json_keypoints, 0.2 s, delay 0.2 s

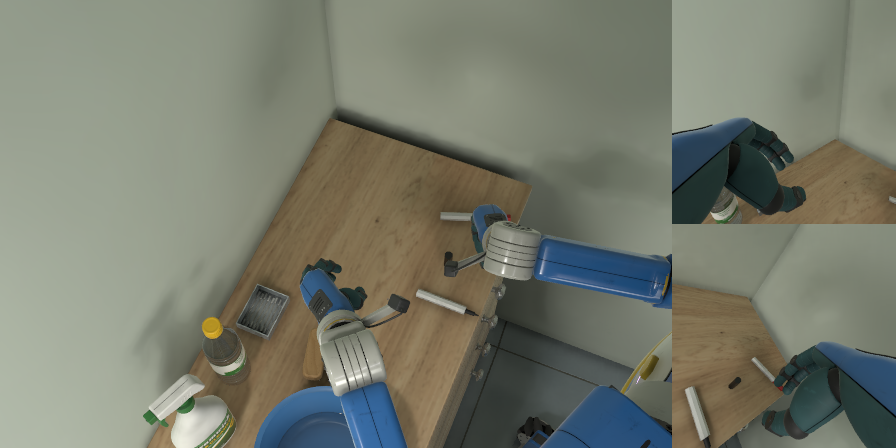R 463 -121 964, 0 0 -100, 71 -71 0, 33, tips 15 22 124, 24 70 125, 6 70 125. L 544 119 1089, 16 -58 -80, -99 -12 -11, 33, tips 15 -23 124, 24 -70 126, 6 -71 125. Base. Camera 119 457 2247, 38 -30 -87, -71 -70 -7
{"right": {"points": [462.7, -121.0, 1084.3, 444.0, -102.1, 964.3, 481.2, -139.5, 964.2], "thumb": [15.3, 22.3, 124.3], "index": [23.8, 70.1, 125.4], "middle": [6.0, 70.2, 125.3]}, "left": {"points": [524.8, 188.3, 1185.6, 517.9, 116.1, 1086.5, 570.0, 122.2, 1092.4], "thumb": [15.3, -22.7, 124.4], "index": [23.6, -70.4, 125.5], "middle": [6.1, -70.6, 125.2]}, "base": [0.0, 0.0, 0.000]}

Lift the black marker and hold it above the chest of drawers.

{"right": {"points": [458.6, -92.1, 1053.9, 447.7, -72.5, 933.9, 468.9, -111.9, 933.9], "thumb": [14.8, 23.7, 123.7], "index": [23.3, 70.0, 125.1], "middle": [6.0, 70.0, 125.0]}, "left": {"points": [494.4, 241.2, 1167.9, 494.3, 148.2, 1087.6, 545.2, 157.0, 1094.4], "thumb": [15.3, -23.1, 124.5], "index": [23.6, -70.2, 125.7], "middle": [6.1, -70.7, 125.4]}, "base": [0.1, 0.0, 0.000]}
